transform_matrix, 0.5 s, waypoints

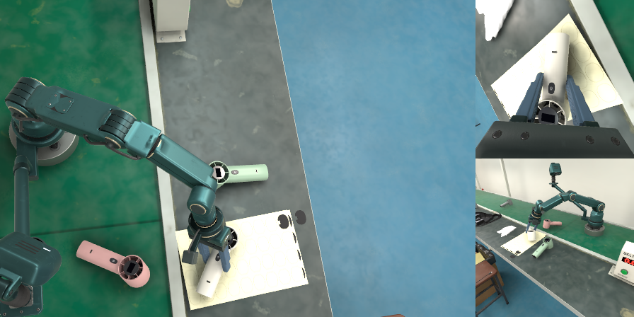R 351 -347 40, 17 -39 -91, -77 52 -37, 38. Camera 193 -513 1260, 18 31 -93, 98 -15 14
matrix: -0.617 -0.768 0.172 0.351 -0.759 0.524 -0.386 -0.347 0.206 -0.369 -0.906 0.040; gripper: 0.038

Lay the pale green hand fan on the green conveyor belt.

matrix: -0.617 -0.767 0.175 0.352 -0.760 0.524 -0.385 -0.346 0.204 -0.371 -0.906 0.035; gripper: 0.069
